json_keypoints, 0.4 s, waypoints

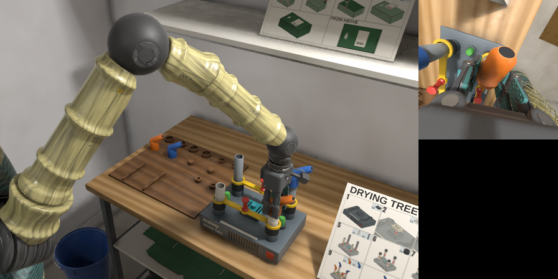R 629 -599 189, 0 0 -100, -100 3 0, 38. Camera -209 -933 988, 70 47 -54, 56 -83 0
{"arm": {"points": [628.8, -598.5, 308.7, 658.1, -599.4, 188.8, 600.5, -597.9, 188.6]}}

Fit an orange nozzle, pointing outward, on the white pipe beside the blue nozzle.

{"arm": {"points": [628.1, -597.4, 296.6, 653.3, -598.0, 176.7, 603.3, -596.7, 176.6]}}
